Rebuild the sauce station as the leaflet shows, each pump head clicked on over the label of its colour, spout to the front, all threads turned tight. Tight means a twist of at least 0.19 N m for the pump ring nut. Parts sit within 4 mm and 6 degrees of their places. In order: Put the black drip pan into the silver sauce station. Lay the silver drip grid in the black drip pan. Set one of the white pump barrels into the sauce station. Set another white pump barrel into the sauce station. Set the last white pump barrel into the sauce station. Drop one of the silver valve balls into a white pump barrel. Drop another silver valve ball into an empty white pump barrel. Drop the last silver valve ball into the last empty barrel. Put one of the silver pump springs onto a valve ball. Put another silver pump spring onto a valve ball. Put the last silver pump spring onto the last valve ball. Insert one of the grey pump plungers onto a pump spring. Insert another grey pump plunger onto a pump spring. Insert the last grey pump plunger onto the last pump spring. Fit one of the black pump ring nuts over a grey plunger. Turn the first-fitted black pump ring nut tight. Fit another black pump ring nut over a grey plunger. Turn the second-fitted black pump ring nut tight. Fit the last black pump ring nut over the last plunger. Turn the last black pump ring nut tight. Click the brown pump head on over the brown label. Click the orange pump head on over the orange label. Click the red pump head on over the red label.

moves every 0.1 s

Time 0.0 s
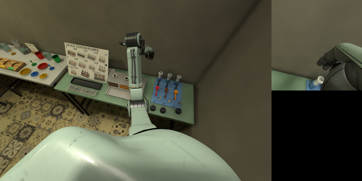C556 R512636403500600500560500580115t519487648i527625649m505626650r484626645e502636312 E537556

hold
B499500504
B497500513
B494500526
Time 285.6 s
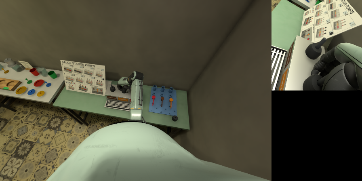C556 R475702387500600499416501554040t519526649i531584650m508585649r486551568e500654290 E492556

R499500499501534500500m500497499
R499500499501533500500t502510498
R499500500500532500500
R499500500500531500500t503512498i499494499m500495499
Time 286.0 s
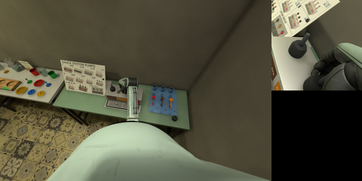C556 R475702387499600499459500591040t518526648i531584650m508585649r486552568e497659278 E492556

R499500500500530499500
R499499500500529499500t504513498
R498500500500529499500
R498500500500530499500t503511498
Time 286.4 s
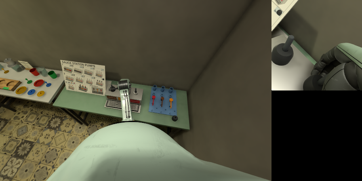C556 R475703387499600500503500600039t519527648i531584650m508585650r486552568e494661273 E492556

R498500500500530499500
R498500500500530499500t503510499i499494499m500496499
R498500500500532499500
R498500501499533499500t503509499
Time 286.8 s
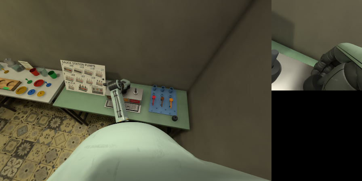C556 R475703387499600501549500587039t519527649i531585650m508586650r486552568e489660275 E492556

R498500501499534499500t504508499i499495499
R498500501499536499500t504507499m500497499
R498500501499538499500i500496499
R498500501499539499500t503506499r500499501
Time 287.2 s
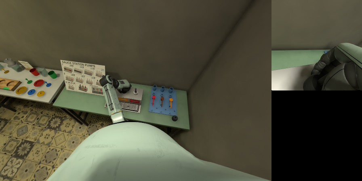C556 R475703387499600501584500554040t519526649i531585650m508586650r486552568e482654286 E492556

R498500501499539500500
R499500501498539500500t503507499i499495499
R499499501498537500500t503508499m500496499
R499499501498534499500t503509499i499494499m500495499r500500499
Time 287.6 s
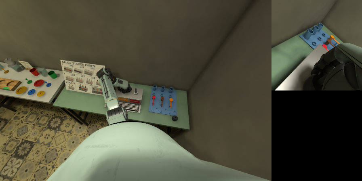C556 R475703387500600502600500492040t519527649i531585650m508586650r487551569e475643302 E492556

R499500501499532500500
R499500501499529500500t502505499i500497499m500497499
R499499501498525500500t501500500i500499500m500499500r500500501
Rt500499500i500501500m500501500r500500501
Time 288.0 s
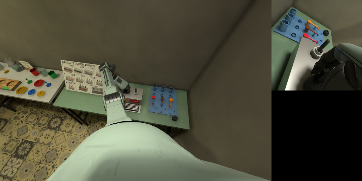C556 R475703387501600501588500453041t519527649i531586650m508587650r487551568e472629317 E492556

R499499500499496501500t500498500
R499499499499482501500i500501500
R500500498499473500500t500498500m500500499
R500500499500469499500t500495500i500504500m500504500
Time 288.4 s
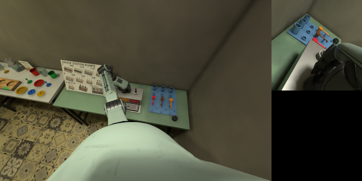C556 R475702387500600501598500481044t519525649i531588650m508589650r487551569e473636311 E492556

R499501500500468499500i499504500m500505500r500498505
R500501499499466500500m500503500r500498507
R500501498500462500500m501500500r500498508
R500500498500459500500m500499500r500499506
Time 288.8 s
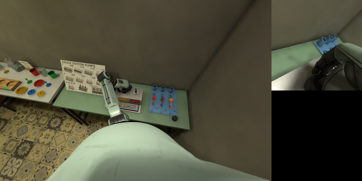C556 R474703387499600500596501527052t519521649i530591650m508592650r487549575e478649294 E492556

R501500499500460499500m500499500
R501501499501462500500r500500502
R500502499500463500500
R500501499500464500500r500500501
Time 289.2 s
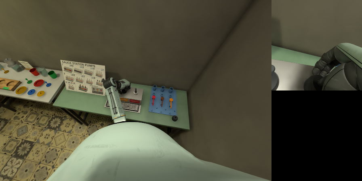C556 R474703387500600500564500577052t519521649i530592650m508592650r487549579e486657280 E492556

R501500500501466500500
R501501499500468501500
R500501499500469501500
R500501500500469500500
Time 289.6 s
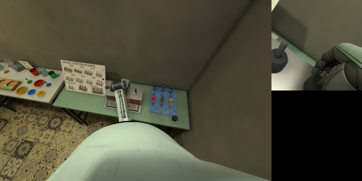C556 R474702387500600500520500598052t519521649i530592650m508592650r487548580e492660274 E492556

R501502500500469500500
R501501500500469501500
R501501500500470501500
R500501501499470501500
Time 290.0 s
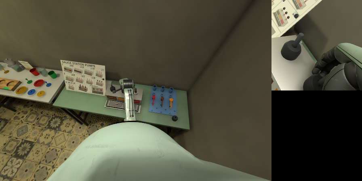C556 R475703387500600501468500595052t519521649i530592650m508592650r487548580e495660274 E492556

R500501501499470501500
R501500500500469501500
R501500500499468500500
R500501500499466500500
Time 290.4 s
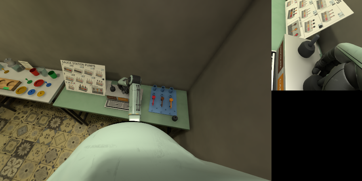C556 R475702387501600501427500569052t519521649i530592650m508592650r487548580e499657283 E492556

R500501500499464501500
R501500501499463501500
R501500501499462500500
R500500500499461500500
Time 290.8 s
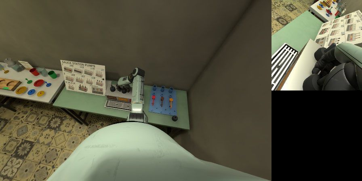C556 R475703387500600501402500519052t519521649i530592650m508592650r487548580e501649298 E492556

R500499500498464500500t500504500i500495499m500496500
R500499500498472500500t500507500i500494499m500493500
R499499499499482500500t500505500i500494500m500495500
R500499499t500504500i500496500m500495500
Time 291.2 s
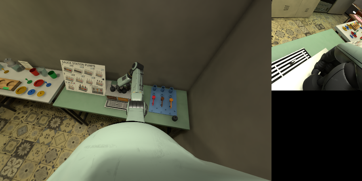C556 R475703387500600500402500482042t519525649i530586650m508586650r487548580e501639311 E492556

Rt500499500i500496500m500495500
R500499500t500504499i500498499m500498499
Rt501514497i500494499m500494498r500500497
R501500500500508500500t502523495i499491498m500491497r500500496
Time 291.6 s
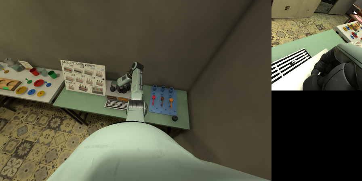C556 R475703387500600500401500484040t520526649i531585650m508584650r487548578e501639312 E492556

R500499500500522500500t502525494i499489498m500489497
R500499499500533500500t502525494i498488497m499488496r500500497
R499500499500537500500i498487497r500500497
R499500499500537500500r500500497
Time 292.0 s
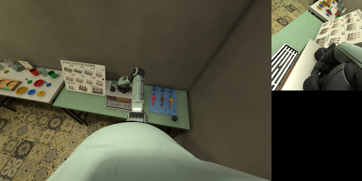C556 R475703387500600499406500533038t519527648i531584650m507584650r487549574e501649299 E492556

R499499499501538500500m500488496r500501497
R499500500501537500500r500501497
R499499500501535500500
R499499499500533500500t504525494r500501497
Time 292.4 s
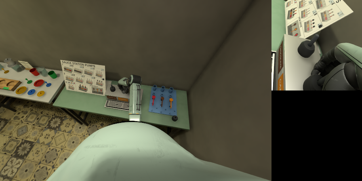C556 R475703387499600499432500574038t518527649i531584650m508584650r487549571e499657283 E492556

R499500500500533500500
R499499500501532499500
R499499499501530499500t504524494i499489497m500489496r500501498
R498499500500530499500
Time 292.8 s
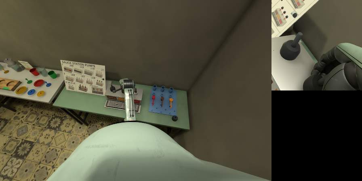C556 R475703387499600500481500598038t518527649i531584650m508584650r487551568e496660274 E492556

R498499500500530499500
R498499500500530499500
R498499500500530499500
R498499500500530499500
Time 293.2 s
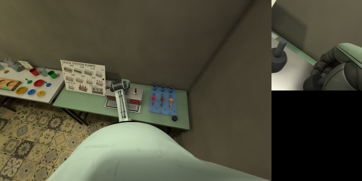C556 R475703387499600500521500598038t518527648i531584650m508584650r487551567e492660273 E492556

R498499500500531500500t506523495i498489498r500501500
R498499500500533500500
R499499500500534499500
R499499500499533499500
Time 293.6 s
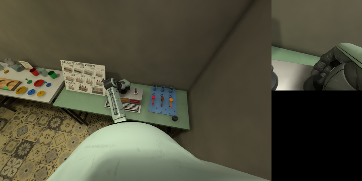C556 R475703387499600501569500572038t515527648i531583650m509585650r487552567e486658279 E492556

R499499500499529499500t510521495
R499499500499525499500i498490498
R499499499499521499500t515519496i498492498m499488497
R500499498499516499500t517518496
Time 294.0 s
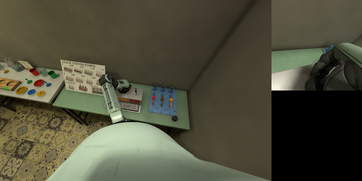C556 R474703387500600502589499546037t515528648i532582650m509587650r487552567e481653288 E492556

Rt518518497i497493498
Rt509516496m498486495
R502499496499502500500t508517496m498485495
hold
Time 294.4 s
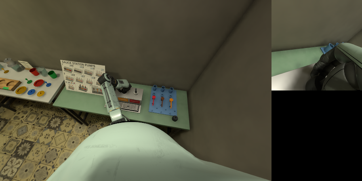C556 R474703387500600501590499543037t520528648i532581650m509587650r487552567e480652289 E492556

R500499499500500500500
hold
hold
R501499497t500515496i498493498m500485495
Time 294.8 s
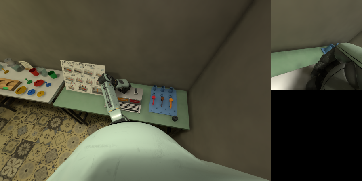C556 R474703388500600502590500544034t526530648i530581649m508587650r487552567e480652289 E492556

R500499499500500500500
hold
Rt499515497i499494499
hold
hold
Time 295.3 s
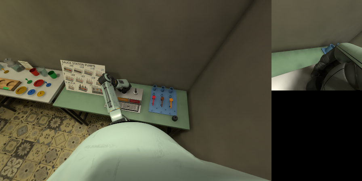C556 R474703388499600502590500544034t525530648i530580650m508586650r487552567e480652289 E492556

R500500499500500500500t498515496
hold
Rt497515496i500495498
hold
Rt498510498i500497499m500490497
R501499496498502499500t500502499i499500500m500498499
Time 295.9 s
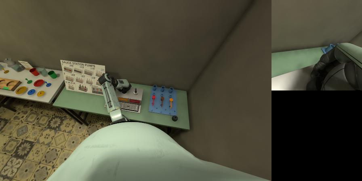C556 R474703388499600503590500544034t524530648i531580649m508586650r487552567e480652290 E492556

R501499494498503499500t500499500i499501501m500501500
R501499494
R502499495499501500500t499499500i499500500
Rt499499500i499500499m500499500
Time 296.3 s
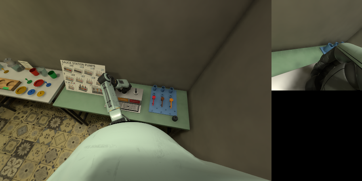C556 R474703387500600501591500542039t525528648i531584651m508589650r487552567e480652290 E492556

Rt499496500i499502499m500503500
Rt497492500i499508499m500507499r500498504
Rt495489500i500511499m500508499r500497507
Rt495493501m500504500r500497509
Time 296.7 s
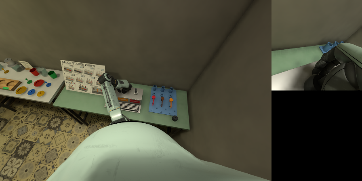C556 R474703387500600501591500541049t524523648i530589650m508593650r487551569e480652290 E492556

Rt497498500i501503500m500499500r500498508
hold
Ri500498501r500500503
R500499500
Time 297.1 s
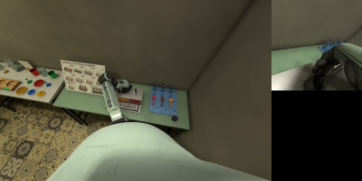C556 R474703387500600501591500541057t520519648i531594650m508594650r487548579e480652290 E492556

hold
R500499500
R500496500
R500487500
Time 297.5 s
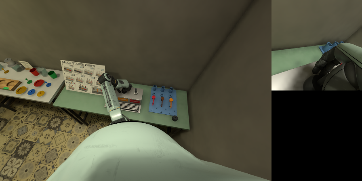C556 R474702387500600501591500541056t520519648i531594650m508594650r487548579e480652290 E492556

R500476500499501500500
R500466500
R503463499t500497500i500503500m500502500
R513468494499498500500m500503500
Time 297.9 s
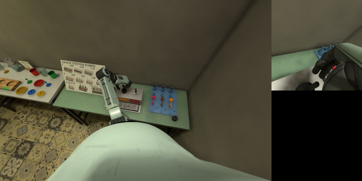C556 R475688387500600500591500541057t520518648i530594650m508594650r487548579e479651292 E492556

R525478488499494500500
R537490482499491500500
R544497478499490499500
R547500477500489499500
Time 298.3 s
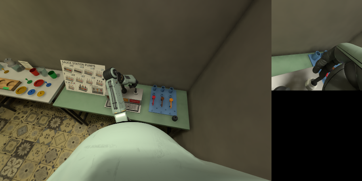C556 R489682380500600499586501551061t520516648i531596650m508597650r487548579e487656284 E492556

R546502478500489500500
R545503478500489500500
R545505478500489499500
R545508478500489499500
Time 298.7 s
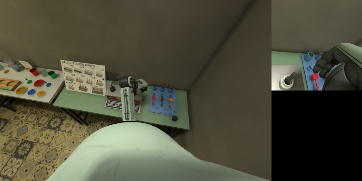C556 R507683371500600499577501564061t520516648i531596650m508597650r487548579e496662269 E492556

R545511479500490500500
R544514479500490500500
R543516479500490499500
R542519479500490499500
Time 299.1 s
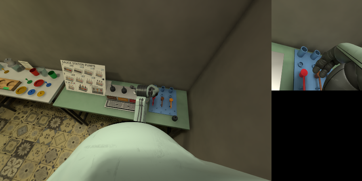C556 R527688361499600499565501576061t520516648i531596650m508597650r487548579e501664256 E492556

R541521480500491499500
R541521480501491499500
R541521480501490500500
R541521480500490500500
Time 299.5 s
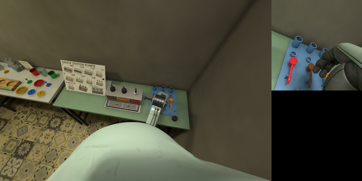C556 R548699351500600499551501586061t520516648i531596650m508597650r487548579e501665249 E492556

R541522480500491499500
R541522480500491499500
R541521479500490499500
R541520480500490499500
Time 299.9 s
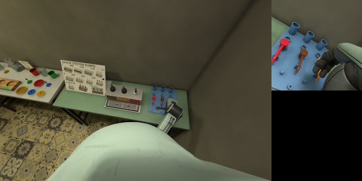C556 R566708342500600499537501593061t520516648i531596650m508597650r487548579e503665249 E492556

R541520480500490499500
R539520481500491499500
R534518484500492499500
R525512488499494499500
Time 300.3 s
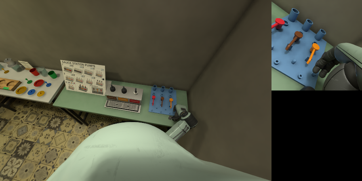C556 R581716335500600500525500597061t520516648i531596650m508597650r487548579e511664253 E492556

R516507492499496500500
hold
R501501499
hold
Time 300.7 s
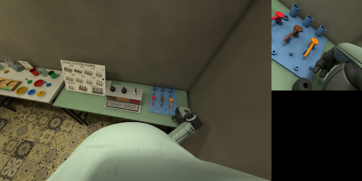C556 R587719332500600499520501598061t520516648i531596650m508597650r487548579e514663254 E492556

hold
R496506502
R493512504
R493517503
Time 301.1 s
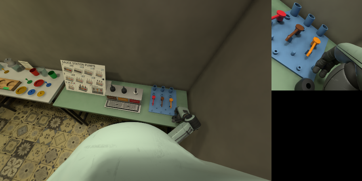C556 R585722333500600499520501598061t520516648i531596650m508597650r487548579e513663254 E492556

R496519502
R498517501
R499512500
R500507499
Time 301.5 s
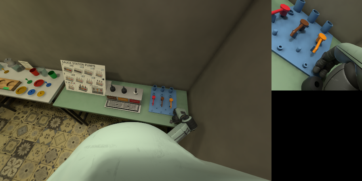C556 R584729333500600499520501598061t520516648i531596650m508597650r487548579e513664254 E492556

hold
hold
Rt500502500i500498500m500498500
Rt500506500i500495500m500495500
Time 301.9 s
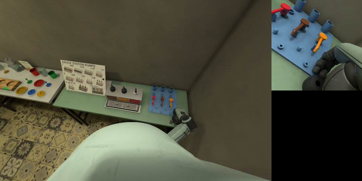C556 R584729333500600499520500598060t520517648i531596650m508596650r487548579e513664254 E492556

Rt500509500i500491500m500492500
Rt500511500i500488500m500490500
Rt500499500i500499500m500499500
Rt500504500i499498500m500498500r500500499
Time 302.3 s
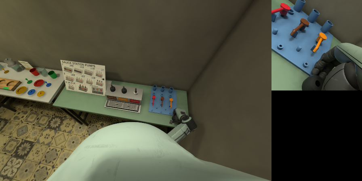C556 R585729333500600500520500598046t520524648i531590650m508589650r487548579e513664254 E492556

Rt500510499i499495499m500495499r500500497
Rt501519497i499491499m500490498r500500496
hold
Rt501516496i499490498m500490497r500500497
Rr500500497
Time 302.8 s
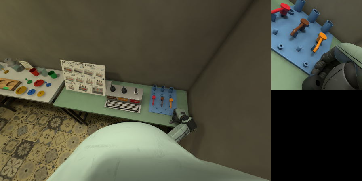C556 R584729333500600500520500598040t520529648i531588650m508587650r487548575e513664254 E492556

Rr500500497
Rr500501497
Rr500501497
hold
